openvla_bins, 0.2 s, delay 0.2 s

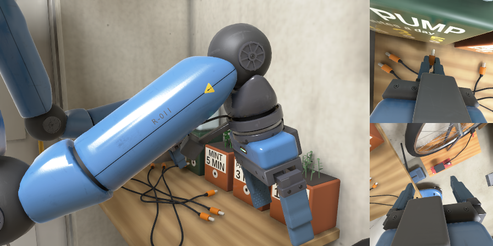R 129 125 448, 29 92 27, 24 20 -95, 94. L -16 132 1078, 34 86 38, 52 17 -84, 14. Base. Camera 396, 0 -98 -20

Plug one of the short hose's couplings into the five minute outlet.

128 128 128 128 128 128 255 134 127 131 128 129 130 0 128 128 128
